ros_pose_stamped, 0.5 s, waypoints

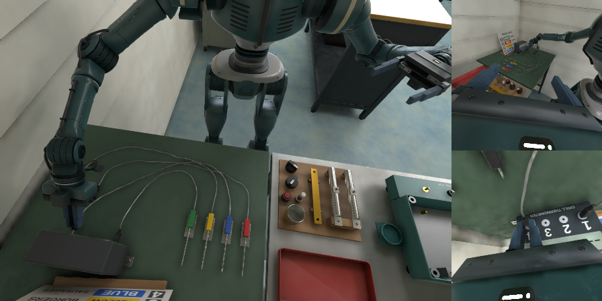R 633 -471 49, 63 -7 -77, 10 100 -1, 11. L 304 332 319, 40 -90 -18, -92 -38 -12, 110. Base. Camera 747 -89 675, -52 2 -86, -5 100 6
right_pose: {position: {x: 0.6326, y: -0.4710, z: 0.0495}, orientation: {x: 0.045, y: 0.940, z: -0.019, w: 0.337}}
right_gripper: {position: 0.0108}
left_pose: {position: {x: 0.3038, y: 0.3323, z: 0.3186}, orientation: {x: 0.618, y: -0.457, z: 0.556, w: 0.317}}
left_gripper: {position: 0.1100}
base: {forward: 0.0000, left: 0.0000, turn_left: 0.000}

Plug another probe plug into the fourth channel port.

right_pose: {position: {x: 0.6453, y: -0.4721, z: 0.0493}, orientation: {x: 0.051, y: 0.942, z: -0.018, w: 0.332}}
right_gripper: {position: 0.0000}
base: {forward: 0.0000, left: 0.0001, turn_left: 0.000}
